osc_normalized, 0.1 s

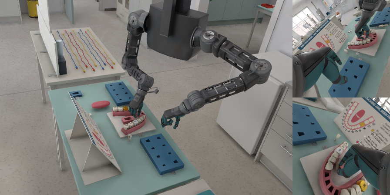R 336 9 64, -10 0 -99, 99 -2 -10, 5, tips 14 33 124, 15 61 125, 7 44 75, -10 41 66. L 415 272 174, 1 0 -100, -51 86 -1, 29, tips 15 -16 125, 15 -76 126, 7 -44 75, -10 -40 66. Base. Camera 1443 750 1082, -71 -44 -55, -58 81 9

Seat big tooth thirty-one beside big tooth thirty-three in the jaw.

[0.001, 0.000, -0.023, 0.000, 0.000, 0.000, 0.91, 0.000, 0.000, 0.000, 0.000, 0.000, 0.000, 0.000, 0.000, 0.000, 0.000, 0.000, 0.000, 0.000, 0.000, 0.000, 0.000, 0.000, 0.000, 0.40, 0.000, 0.000, 0.000, 0.000, 0.000, 0.000, 0.000, 0.000, 0.000, 0.000, 0.000, 0.000, 0.000, 0.000, 0.000]
